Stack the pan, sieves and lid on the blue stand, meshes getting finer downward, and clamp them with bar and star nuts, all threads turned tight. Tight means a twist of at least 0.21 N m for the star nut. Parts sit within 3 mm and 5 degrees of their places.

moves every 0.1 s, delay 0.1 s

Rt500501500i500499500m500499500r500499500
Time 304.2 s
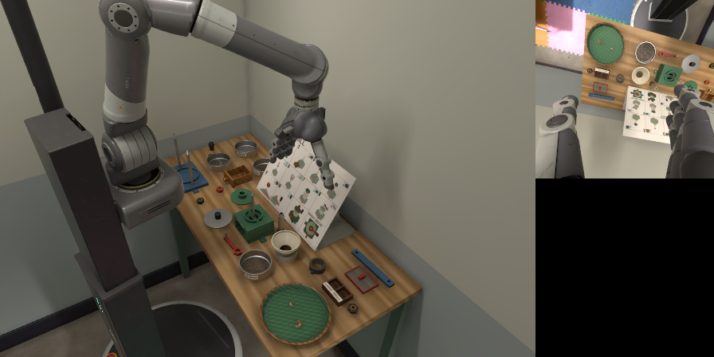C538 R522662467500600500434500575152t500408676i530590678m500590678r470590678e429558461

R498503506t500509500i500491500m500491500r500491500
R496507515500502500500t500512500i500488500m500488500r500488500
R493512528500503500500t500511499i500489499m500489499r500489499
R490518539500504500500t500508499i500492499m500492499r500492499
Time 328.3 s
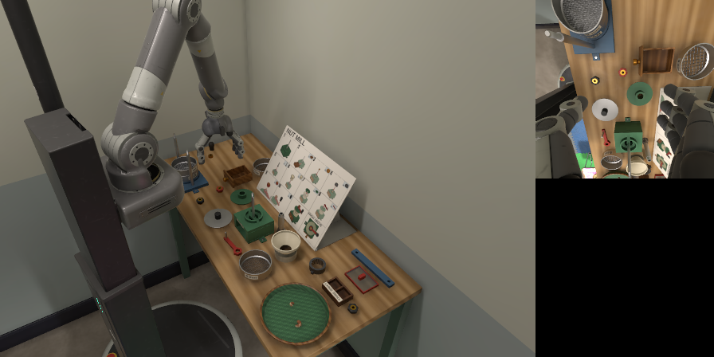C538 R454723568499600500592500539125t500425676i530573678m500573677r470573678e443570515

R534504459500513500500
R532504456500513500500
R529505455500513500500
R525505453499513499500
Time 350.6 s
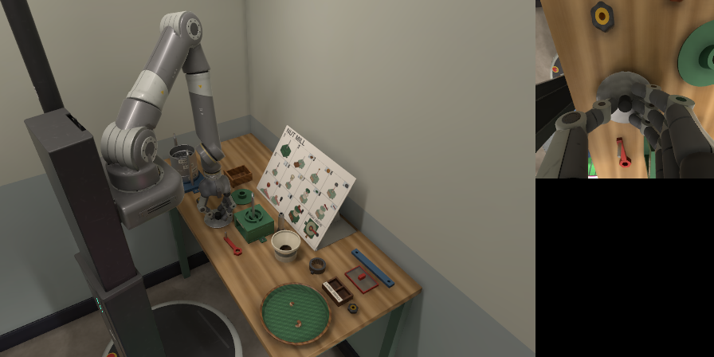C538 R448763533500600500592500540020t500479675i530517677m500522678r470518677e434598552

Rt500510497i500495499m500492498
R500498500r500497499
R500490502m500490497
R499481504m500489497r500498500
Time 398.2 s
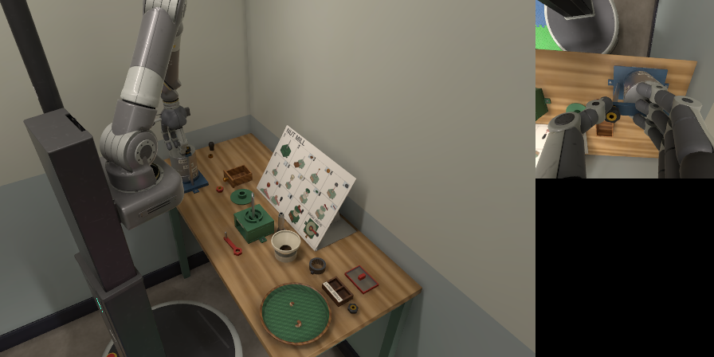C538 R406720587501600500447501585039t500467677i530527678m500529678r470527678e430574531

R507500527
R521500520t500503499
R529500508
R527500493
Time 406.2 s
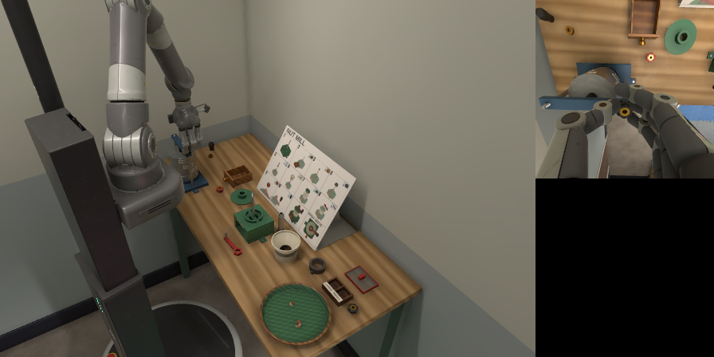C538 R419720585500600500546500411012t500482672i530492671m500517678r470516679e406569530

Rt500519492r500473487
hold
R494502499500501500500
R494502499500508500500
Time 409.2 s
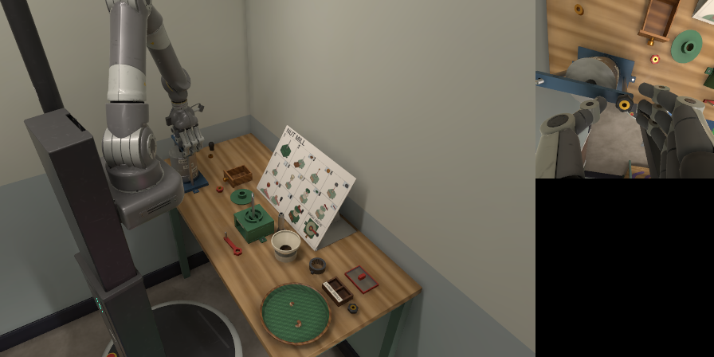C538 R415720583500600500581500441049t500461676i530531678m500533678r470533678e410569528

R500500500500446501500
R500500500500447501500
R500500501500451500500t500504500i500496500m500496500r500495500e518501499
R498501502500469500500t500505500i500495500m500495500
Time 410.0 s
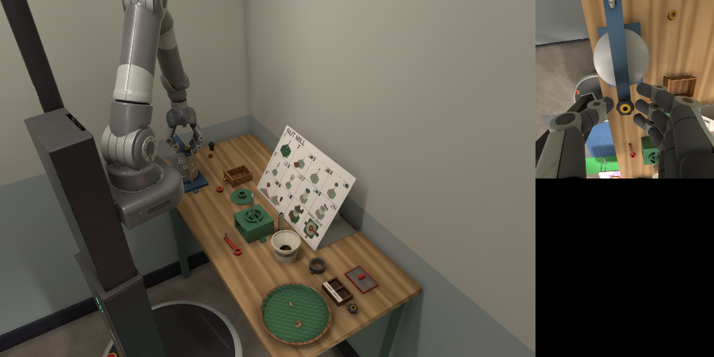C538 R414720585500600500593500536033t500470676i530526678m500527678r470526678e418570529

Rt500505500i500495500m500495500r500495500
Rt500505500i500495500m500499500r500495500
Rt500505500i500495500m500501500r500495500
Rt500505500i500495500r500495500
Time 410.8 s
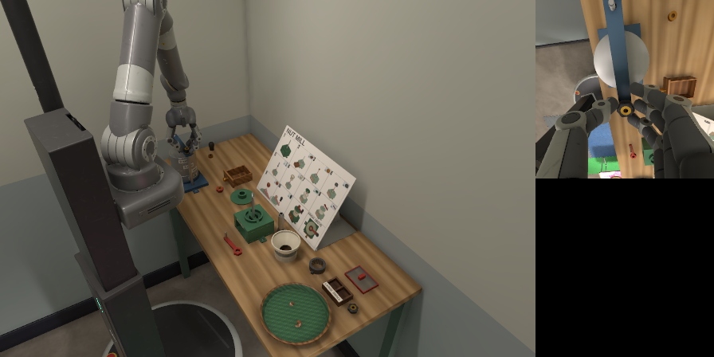C538 R414720585500600500593500536026t500476676i530514678m500525678r470516679e418570529

Ri500495500
Ri500495500
Rt500505498i500499499m500497499r500497499
Rt500511496i500497498m500494498r500493498
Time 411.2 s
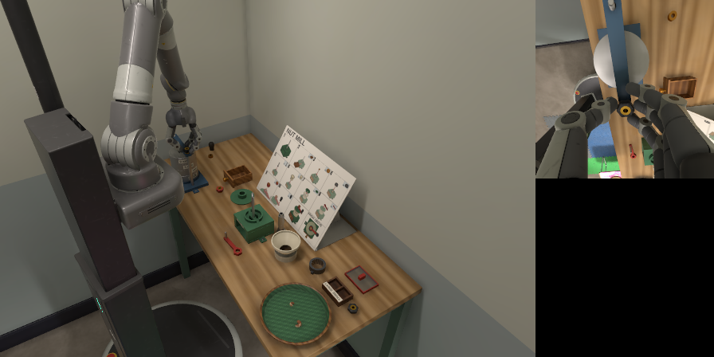C538 R414720585500600500593500536026t500476676i530509678m500525678r470516679e418570529

Rt500514495i500496498m500492498r500492497
Rt500515495i500495498m500491498r500491497
Rt500517494i500495498m500489497r500491497
Rt500519492i500495497m500488496r500490496
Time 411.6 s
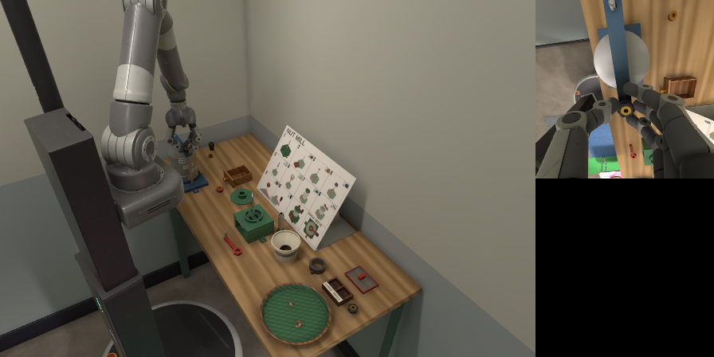C538 R414720585500600500593500536022t500479675i530505676m500524678r470514678e418570529

Rt500521490i500495497m500486495r500489495
Rt500523489i500495498m500484495r500487495
R501499500500501500500t500524488m500483494r500487494
R501499500500504500500t500525488i500497499m500482494r500486494
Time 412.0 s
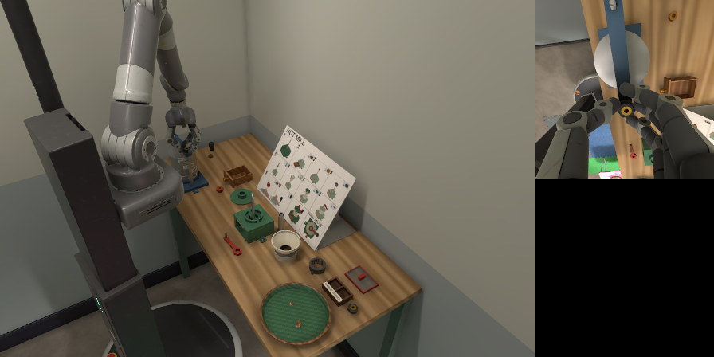C538 R414720585500600500593500536021t500480675i530499673m500524678r470513678e417570529

R502499500500508500500
R502499500500510500500
R502499500500511500500
R502499500500511501500
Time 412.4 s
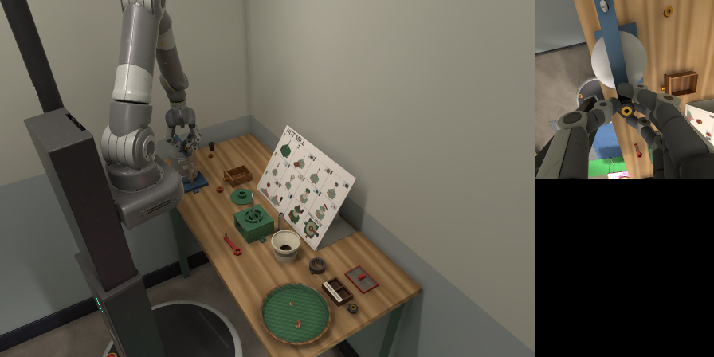C538 R414720586501600500597499525020t500481675i530497672m500524678r470513678e416570529

R502499499500511501500
R503499499500511500500
R502500499499511500500t500523489r500483493
R502500498499511500500
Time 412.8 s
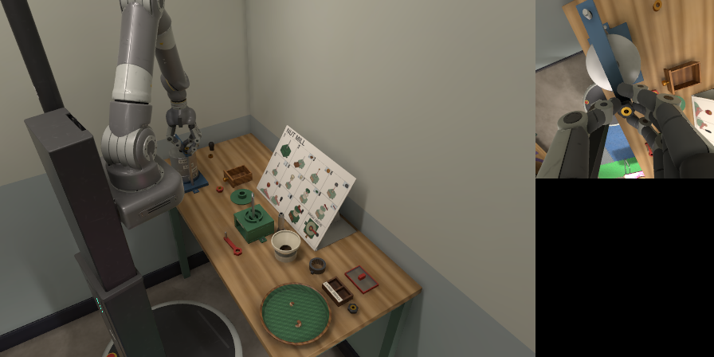C538 R414720586500600500600500510018t500482674i530497672m500523678r470515678e415570530

R502500498500511500500
R502500498500508500500
R501500497500506500500
R501500497500505500500
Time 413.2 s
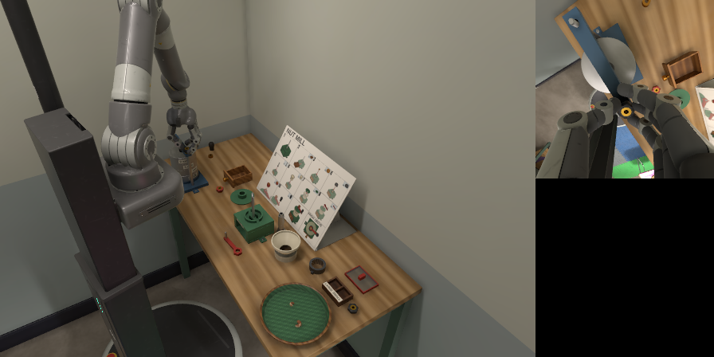C538 R415720586500600500600500498018t500482674i530497672m500523678r470517678e414570530

R501500497500505501500
R501500497499505501500m500485495r500480492
R501500497499505500500
R501500496500505500500
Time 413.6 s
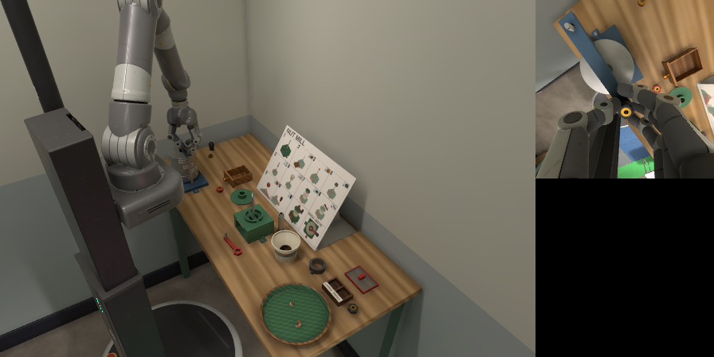C538 R415720587500600500600500493017t500482674i530497672m500522678r470517679e414570530

R501500496500505500500
R501500496499505500500
R500500496499505500500
R500500495500504501500t500522490m500487495r500478491
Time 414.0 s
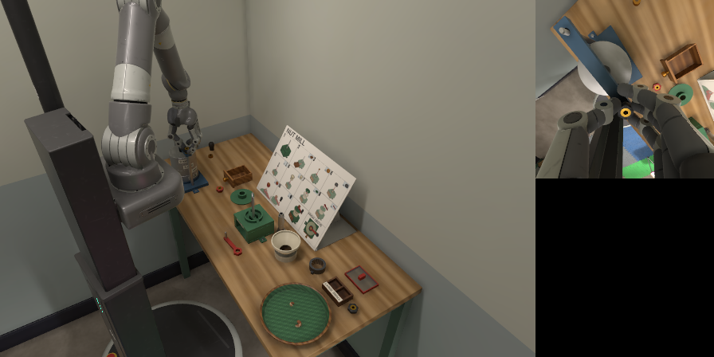C538 R416720587501600500599499487015t500482674i530497672m500521678r470517679e413570530

R500500495500504501500
hold
R499500495
hold
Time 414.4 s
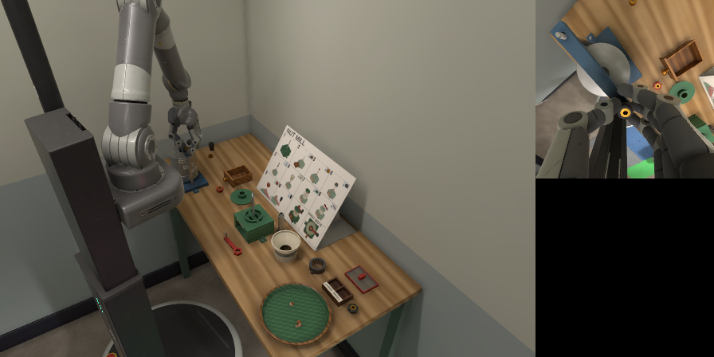C538 R416720587500600500599500484015t500482674i530497672m500520678r470518679e413570530

hold
R499500495500506500500
R500500495500510500500
R500500495499512500500
R499500495499512501500
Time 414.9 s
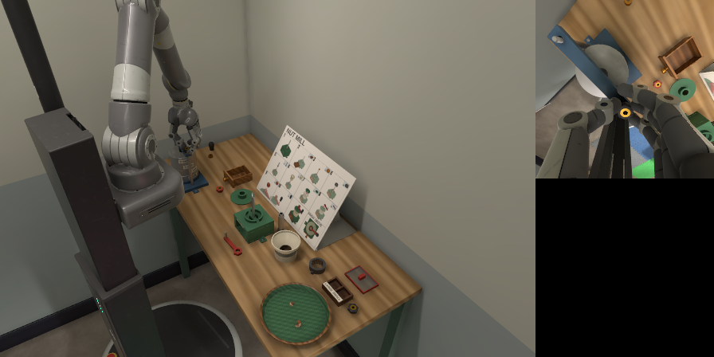C538 R416720587501600500597500475015t500482674i530497672m500520677r470518679e412570530

R499500495500509501500
R499500495500506500500m500488495r500475489
R498501495499505500500
R498501495499505501500
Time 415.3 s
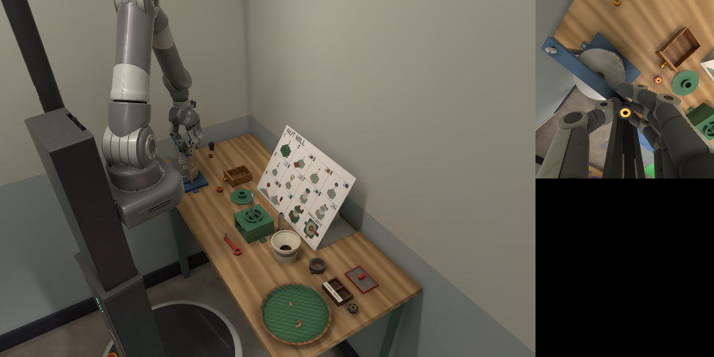C538 R416720587501600500594500465015t500482674i530497672m500520677r470519679e411570530

R498500495500505501500
R498500495500505500500
R500499499500500500500
hold
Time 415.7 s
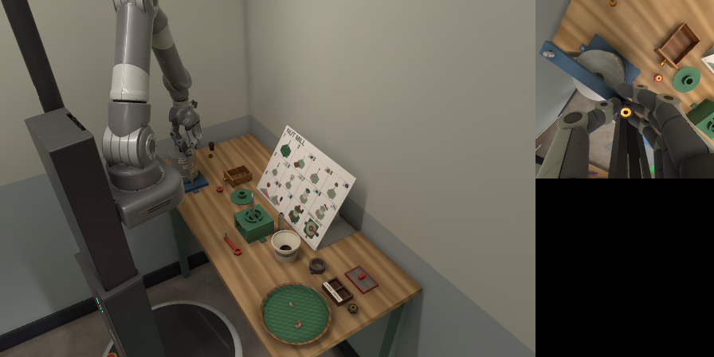C538 R416720587501600500592500460016t500482674i530497672m500521677r470518679e411570530

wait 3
Rt500520491m500488496r500478490
Rt500510496m500494498r500489496
R500498499t500499500m500501500r500500501
Rt500498500i500502500m500502500r500502500
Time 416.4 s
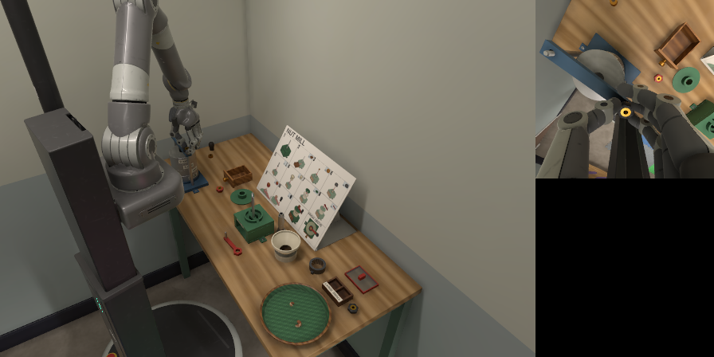C538 R416720587500600500592500462017t500481675i530497672m500521677r470518679e411570530

R500497499t500498500i500503501m500503500r500503500
R501490499t500497500i500505501m500503500r500504499
R503480497500499500500t500491500i500517503m500509500r500509499
R510470490500497500500t500486500i500525504m500512500r500512499
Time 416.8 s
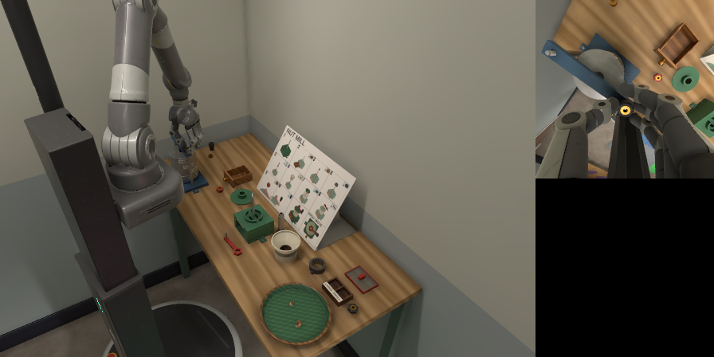C538 R417717586500600500592500462024t500478675i530501673m500525678r470522679e411567526

R518466480500496500500t500489500i500527504m500508500
R527473471500496500500t500494501i500519503m500502501
R534484464499496500500r500502500
R537494462499496500500i500505501m500498500
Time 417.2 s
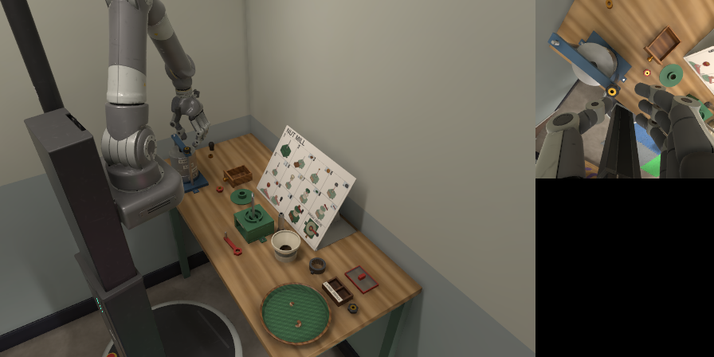C538 R426705577500600501594500467045t500466676i530529677m500534678r470532678e413560511

R537501461500497500500t500499500
R537505460500497500500i500502500
R537507460499497500500
R537507461499497500500
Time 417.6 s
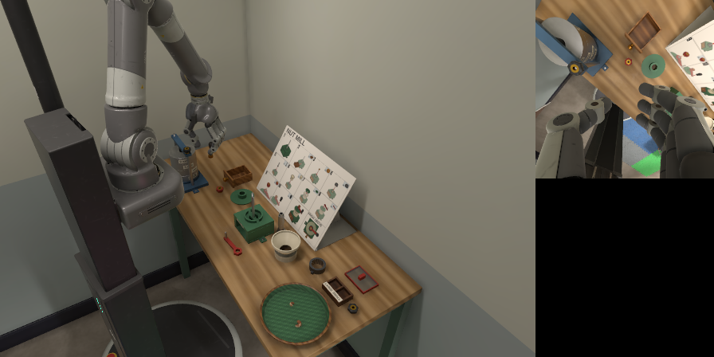C538 R443705560500600501596501472044t500465676i530532678m500532678r470533678e418558503

R538507461499497499500
R537507460499497499500
R537507460500497500500
R536508460500497500500
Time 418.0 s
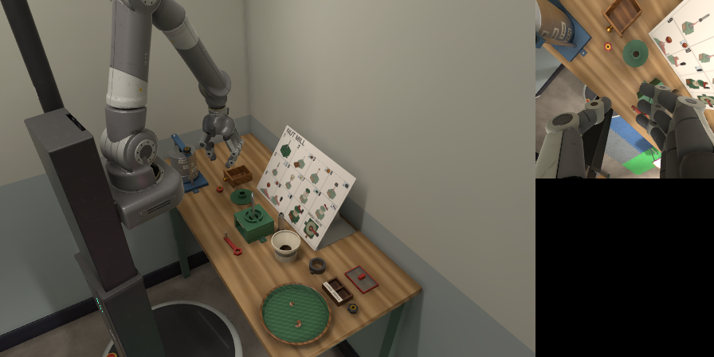C538 R459708543500600501597500477044t500465676i530532678m500532678r470533678e423558499

R537508460499497499500
R537507460499497499500
R536506460499497500500
R536507460500497500500
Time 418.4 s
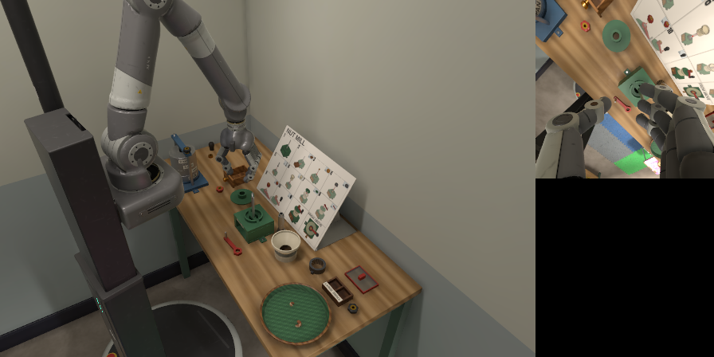C538 R476712525499600501598501482044t500465676i530533678m500532678r470533678e432560497

R536507460500496499500
R536507460499496499500
R536507460499497499500
R536507459500497499500
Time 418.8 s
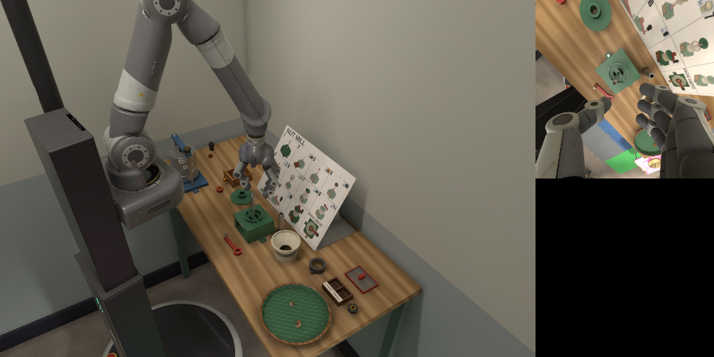C538 R492715508499600501599501487044t500465676i530533678m500532678r470533678e443563493

R535507459500497499500
R535507459499497500500
R535507459499497500500
R536507459500497499500
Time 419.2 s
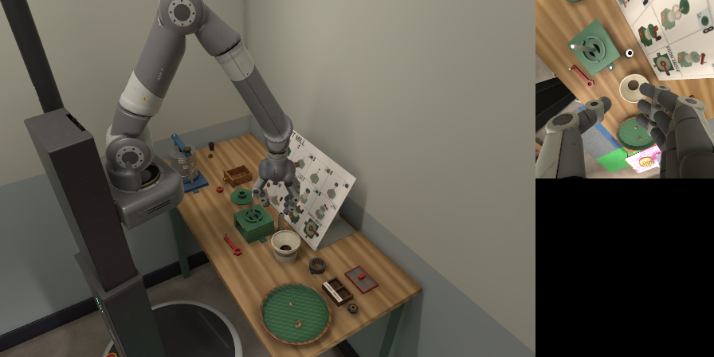C538 R508718490499600500600501492044t500465676i530533678m500532678r470533678e455568486

R535507458500497499500
R535507459500497499500
R535507460499497499500
R535507459499497499500
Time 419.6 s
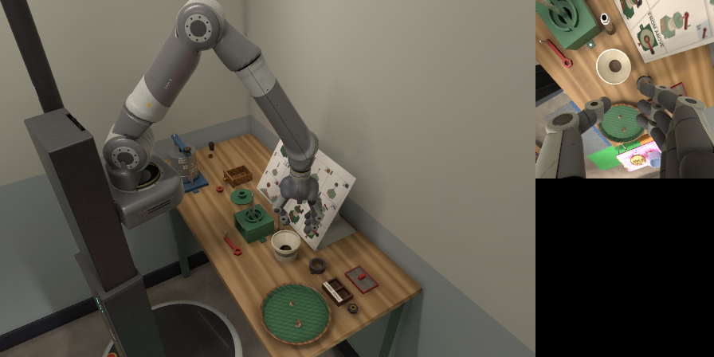C538 R524721472499600501600501497044t500465676i530533678m500532678r470533678e466575478

R534507458500497500500
R534507458500497500500
R534508459500497499500
R533511460499497499500e519525474
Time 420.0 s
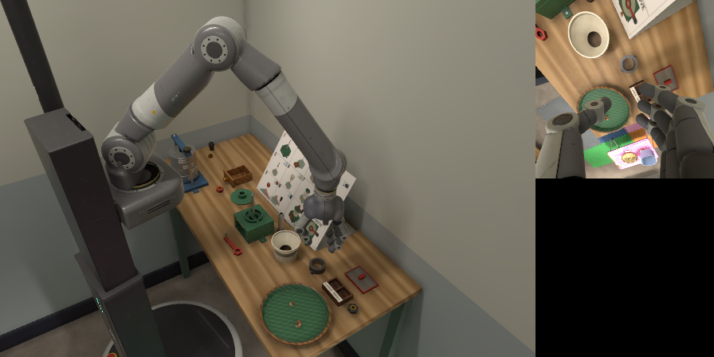C538 R540724454499600501600501501044t500465676i530533678m500532678r470533678e476585468

R532515460499497499500e520529474
R531523462500496499500e522534477
R528532467500496499500e522539479
R522540474500496499500
